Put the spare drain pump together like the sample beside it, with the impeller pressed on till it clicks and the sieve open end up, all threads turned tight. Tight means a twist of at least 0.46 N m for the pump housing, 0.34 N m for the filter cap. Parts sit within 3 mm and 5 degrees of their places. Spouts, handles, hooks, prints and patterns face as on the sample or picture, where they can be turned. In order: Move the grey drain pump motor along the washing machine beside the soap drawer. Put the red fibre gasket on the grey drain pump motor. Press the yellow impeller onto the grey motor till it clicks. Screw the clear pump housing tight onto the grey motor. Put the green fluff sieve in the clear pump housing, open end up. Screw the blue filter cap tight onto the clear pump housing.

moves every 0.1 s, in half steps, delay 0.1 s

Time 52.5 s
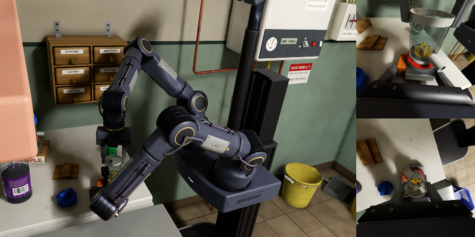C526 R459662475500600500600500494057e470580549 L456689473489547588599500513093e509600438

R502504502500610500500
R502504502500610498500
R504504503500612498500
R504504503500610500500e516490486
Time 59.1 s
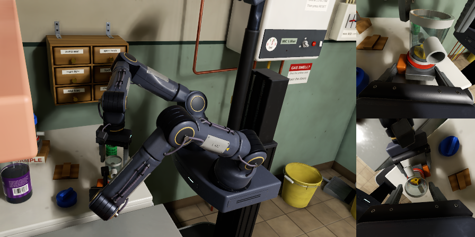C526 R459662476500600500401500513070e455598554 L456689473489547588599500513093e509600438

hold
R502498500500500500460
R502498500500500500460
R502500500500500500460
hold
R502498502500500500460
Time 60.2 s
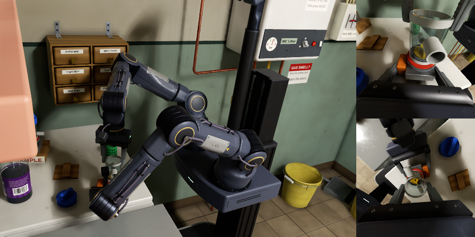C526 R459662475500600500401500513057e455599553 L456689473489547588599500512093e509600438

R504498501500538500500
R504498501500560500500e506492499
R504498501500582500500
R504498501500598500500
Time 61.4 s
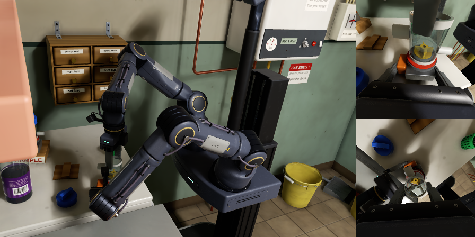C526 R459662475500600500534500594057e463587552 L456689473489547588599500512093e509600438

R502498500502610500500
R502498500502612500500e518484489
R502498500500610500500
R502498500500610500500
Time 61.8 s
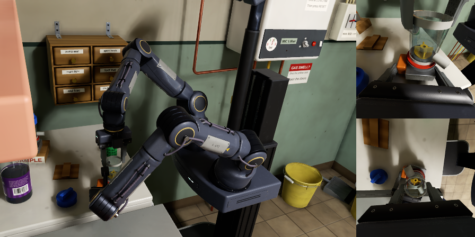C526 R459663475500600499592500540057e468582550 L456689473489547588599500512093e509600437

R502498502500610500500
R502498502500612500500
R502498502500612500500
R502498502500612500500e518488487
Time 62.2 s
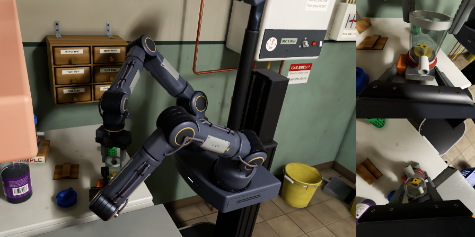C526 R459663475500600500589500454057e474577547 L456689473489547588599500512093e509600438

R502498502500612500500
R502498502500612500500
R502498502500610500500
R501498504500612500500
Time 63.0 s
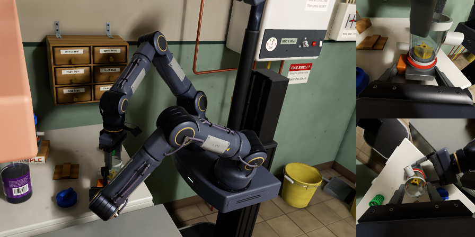C526 R458663475500600500452500412057e484571542 L456689473489547588599500512093e509600438

R504498503500612500500
R504498503500606500500
R504498503500600500500
R504498503500590500500
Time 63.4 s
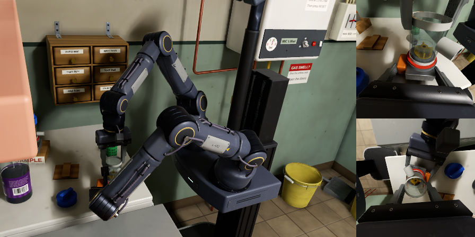C526 R459663475500600500407500463057e488570540 L456689473489547588599500512093e509600438

R504498503500570500500
R504498503500550500500
R504498503500532500500
R504498503500520500500
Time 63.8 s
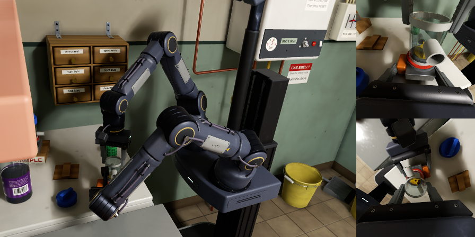C526 R459663475500600500401500515057e492569537 L456689473489547588599500512093e509600438

R504498503500512500500
hold
hold
R502498502500504500515
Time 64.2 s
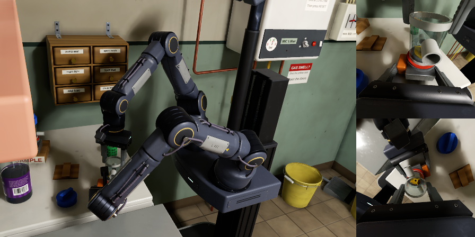C526 R459663475500600500403500522057e493569537 L456689473491547588599500510093e509600438

hold
hold
hold
R502498502
R502492502
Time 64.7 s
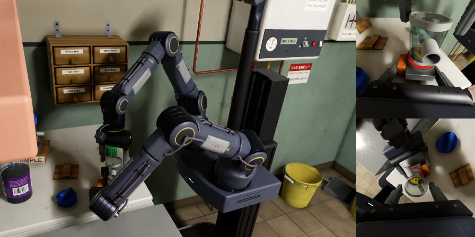C526 R459663475500600500403500524072e493568537 L456689473489547588599500513093e509600438

R501484506500496500500
R498474516500484500500
R494466527500470500500
R491470545500450500500
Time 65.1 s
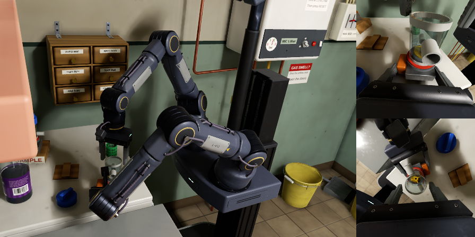C526 R459659477500600500401500517072e493567540 L456689473489547587599500513093e509600438

R489478561500432500500
R487496573500422500500
R485508577500416500500
R485516577500414500500
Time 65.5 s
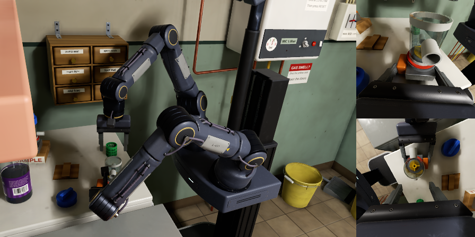C526 R456656488500600500403500475072e492564550 L456689473489547588599500513093e509600437

R484518579500412500500
R484520579500412500500
R484520579500412500500
R485520575500412500500
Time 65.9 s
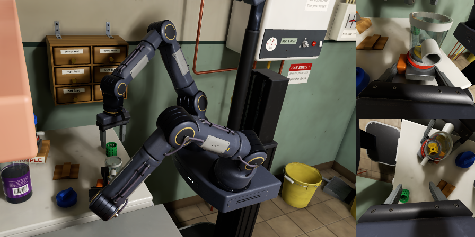C526 R452660506500600500442500419072e489564565 L456689473489547587599500513093e509600437

R485520575500414500500
R485524577500414500500
R487530573500418500500
R488536567502424500500
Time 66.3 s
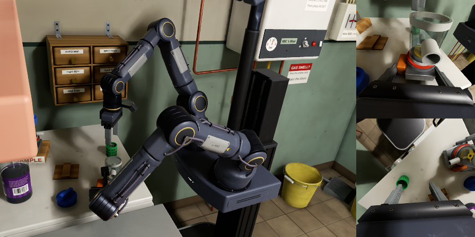C526 R448665521500600499499499400072e488564575 L456689473489547588599500513093e509600437

R490538555502436500500
R494532538500456500500
R498524524500474500500
R501512510500488500500
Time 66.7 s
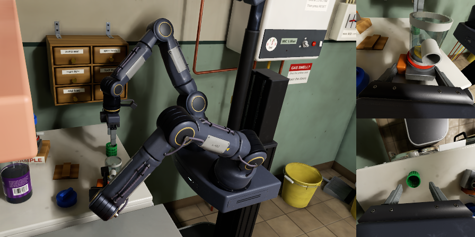C526 R446672531500600500536500407072e487565578 L456689473489547588599500513093e509600437

hold
hold
hold
hold
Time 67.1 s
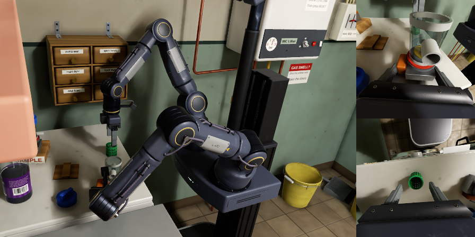C526 R446674532500600500541500409072e486566578 L456689473489547588599500513093e509600437

hold
R500502500
R500508500
R500516500
R502522500
R502522500
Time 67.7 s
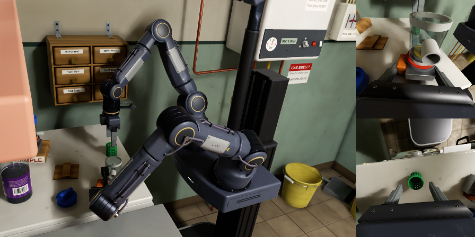C526 R446676532500600500541500409072e484567577 L456689473489547588599500513093e509600437

R502520500
R502516500
R502510500
R502504500
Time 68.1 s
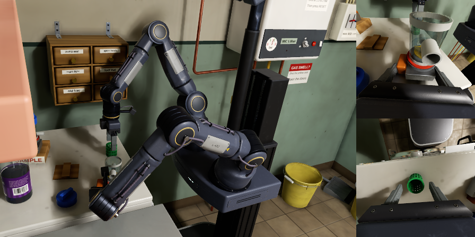C526 R446680532500600500541500409072e482568576 L456689473489547588599500513093e509600437

hold
hold
hold
R502498500500500500472
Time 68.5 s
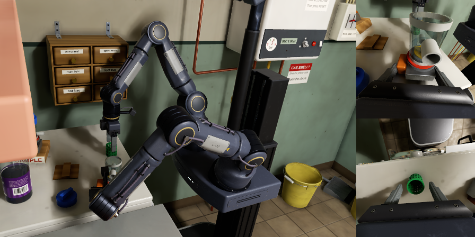C526 R446681532500600500541500409072e482568576 L456689473489547588599500513093e509600437

hold
hold
hold
hold
hold
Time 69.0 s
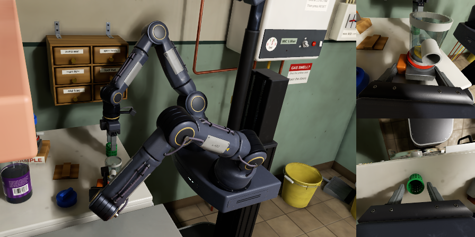C526 R446681532500600500541500409046e482568576 L456689473489547588599500513093e509600437

hold
hold
R502494500
R502488500
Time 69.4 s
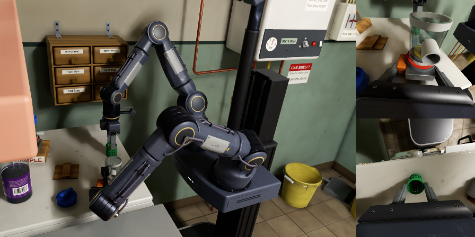C526 R446681532500600500541500409045e482568576 L456689473489547588599500513093e509600437

R503474494500496502500
R504456486500490502500
R508440471500480500500
R511430453500468500500
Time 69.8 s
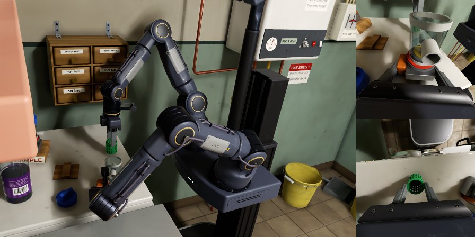C526 R446672529500600500547500412045e486566577 L456689473489547588599500513093e509600437

R516428434500456500500
R520432420500448500500
R521438410500440500500
R522442404500436500500e475512464
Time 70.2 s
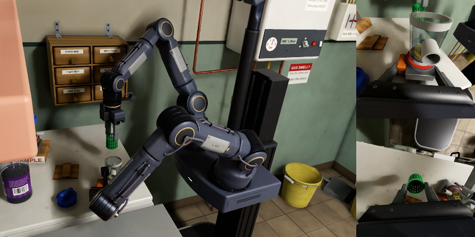C526 R450658513500600500575500434045e487565574 L456689473489547588599500513093e509600438

R525444403500434500500
R525446403500436500500
R525450403500436500500
R522458404500436500500
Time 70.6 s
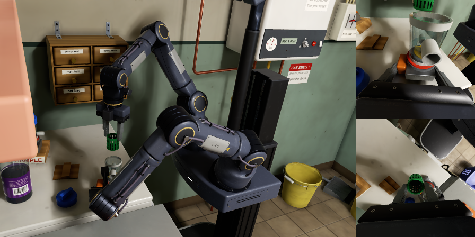C526 R454649495500600500595500469045e483567567 L456689473489547588599500513093e509600437

R521470412500440500500
R517488430500452500500
R513502451498466500500
R509508469498480500500
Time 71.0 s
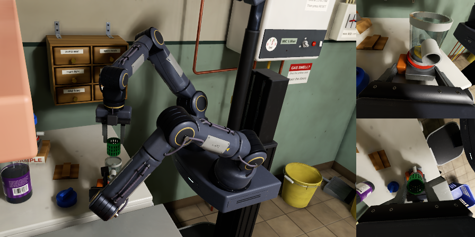C526 R458644478500600500600500508045e479572554 L456689473489547588599500513093e509600437

R504508486500490500500
R503504496
hold
hold
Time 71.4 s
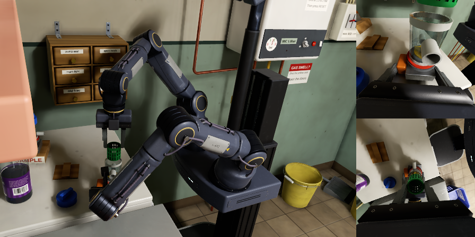C526 R459645475500600501599500515045e477574550 L456689473489547588599500513093e509600437

hold
hold
hold
hold
R500500500
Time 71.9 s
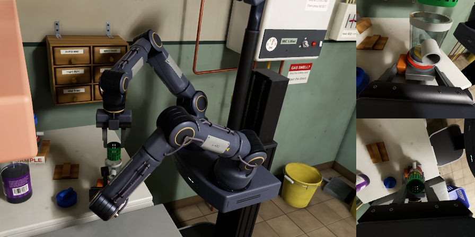C526 R459645475500600500599500515045e477573550 L456689473489547588599500513093e509600437

R500502500
R500508500
R500514500
R500520500
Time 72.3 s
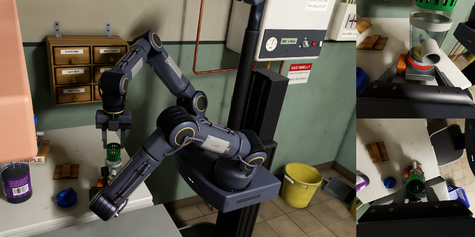C526 R459647475500600500599500515045e477574550 L456689473489547588599500513093e509600438

R500526500
R502530502
R502532502
R502528500
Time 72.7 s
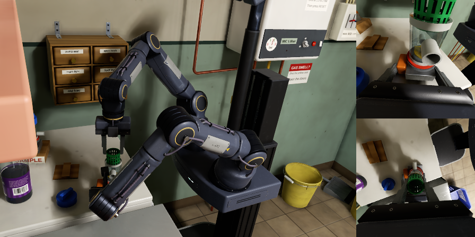C526 R458653475500600500599500515045e475575549 L456689473489547588599500513093e509600437

R502526500
R502520502
R502516502
R502510500498500502500
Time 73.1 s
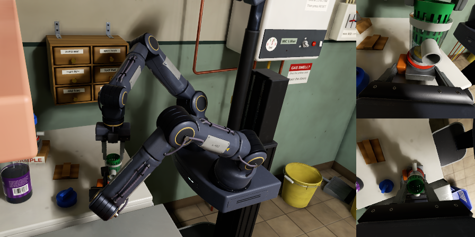C526 R458658475500600500599500515045e475576548 L456689473489547588599500513093e509600438

R502506500
hold
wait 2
R502498502500500500540
R502498502500500500540
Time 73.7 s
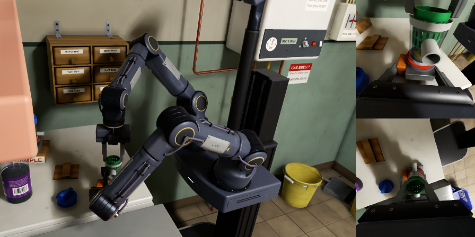C526 R458659475500600500599500515045e474576548 L456689473489547588599500513093e509600438

R502498502500500500540
R502500500500500500540
R502500500500500500540
R500498500500500500532
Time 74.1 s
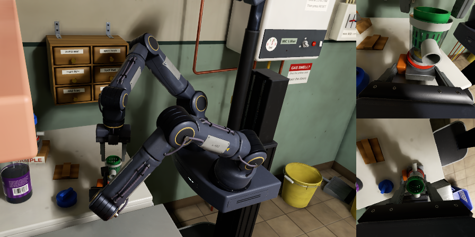C526 R458659475500600500599500515064e474576548 L456689473489547588599500513093e509600438

R500498502
hold
hold
hold
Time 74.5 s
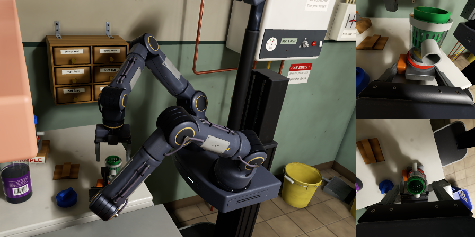C526 R458659475500600500599500515089e474577548 L456689473489547588599500513093e509600437

R502494500500498500500
R498488500500494500500
R491480495500482500500
R477470489500466500500
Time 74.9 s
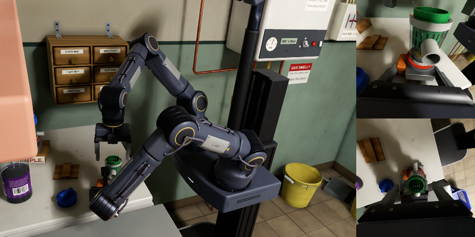C526 R458657475500600500598500518089e474577548 L456689473489547588599500513093e509600438

R462466482500444500500
R449468476500424500500
R442480471500410500500
R440498469500406500500
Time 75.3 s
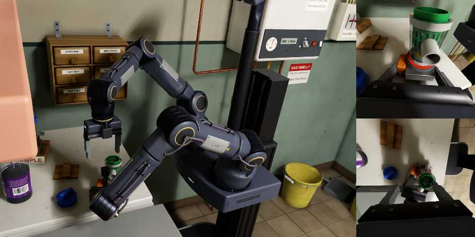C526 R449651470500600500581500559089e471580546 L456689473489547588599500513093e509600438

R438518469500406502500e465562460
R436536468500404502500
R440552471500408500500
R442568471500410500500
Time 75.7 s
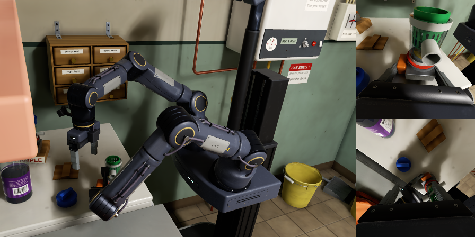C526 R436656463500600500526499597089e465592538 L456689473489547588599500513093e509600437

R447574474498418502500
R455576477498428502500
R466564483498444502500
R477544489500464502500
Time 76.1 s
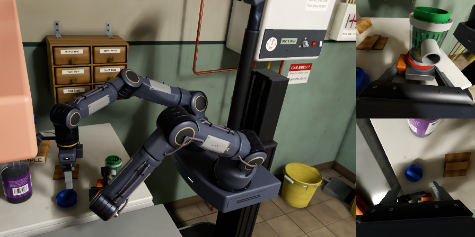C526 R425672458501600500471500596089e461607528 L456689473489547588599500513093e509600437

R489522494500480502500
hold
hold
hold
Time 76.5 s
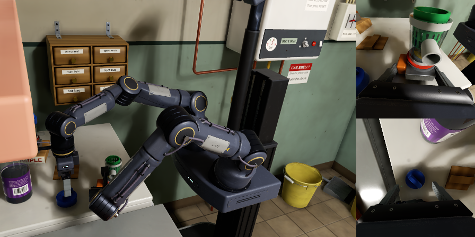C526 R423676456500600500459500591089e461613525 L456689473489547588599500513093e509600438

R502498500
hold
hold
hold
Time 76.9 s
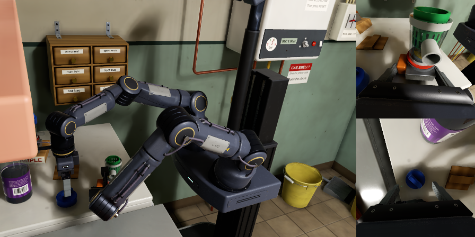C526 R423676456500600500459500591089e461613525 L456689473489547588599500513093e509600437

R502504502
R502508502
R502518500
R502524500
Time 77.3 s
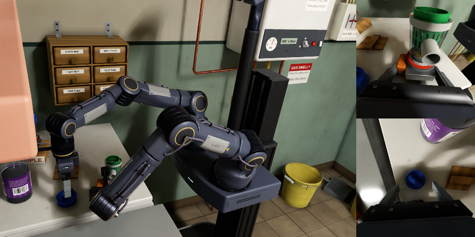C526 R423677456500600500459500591089e461613525 L456689473489547588599500513093e509600438

R502532500
R502532502
R502532502
R502532502
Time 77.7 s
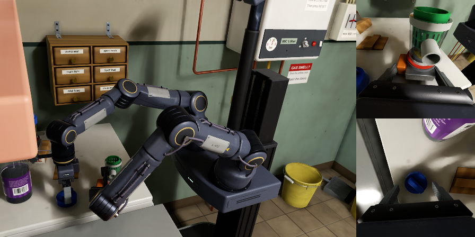C526 R423684456500600500459500591089e460616525 L456689473489547588599500513093e509600438

R502528502
R502524502
R502516502
R502510500
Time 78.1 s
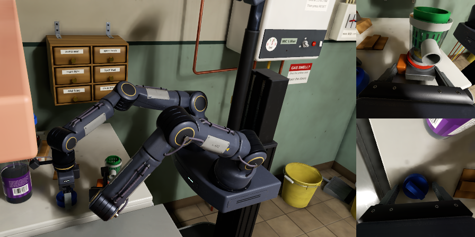C526 R423690456500600500459500591089e459619525 L456689473489547588599500513093e509600437

hold
hold
hold
R502498502500500500460
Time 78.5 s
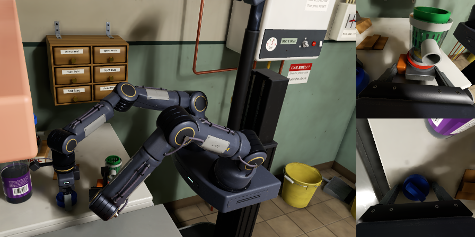C526 R423691456500600500459500591089e459619524 L456689473489547588599500513093e509600438

R502498502500500500460
R502498502500500500460
hold
R502498502500500500460
R502500502500500500460
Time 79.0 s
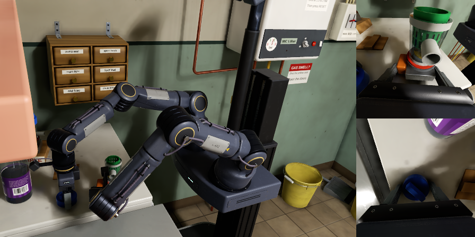C526 R423691456500600500459500591066e459619524 L456689473489547588599500513093e509600438

R502500500500500500490
R502500500500500500490
R504494503500500500490
R504488503
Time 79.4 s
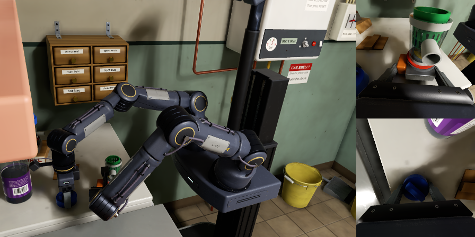C526 R423691456500600500459500591066e459619524 L456689473489547588599500513093e509600438

R505472505498498500500
R513452506498494500500
R522428513500488500500e499462522
R534412519500484500500
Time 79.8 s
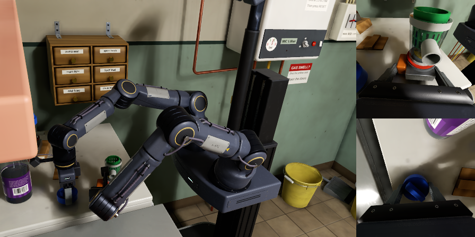C526 R424686456500600500458500591066e459616526 L456689473489547588599500513093e509600438

R541404524500480500500
R550402528500476500500
R560406531500470498500
R569414537500466498500
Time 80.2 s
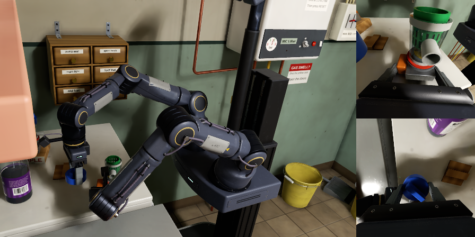C526 R432667461500600500445500584066e460603534 L456689473489547588599500513093e509600438

R577430542502464500500
R582450545502460500500
R579474542500460498500e505468551
R569496537500466498500e500484542
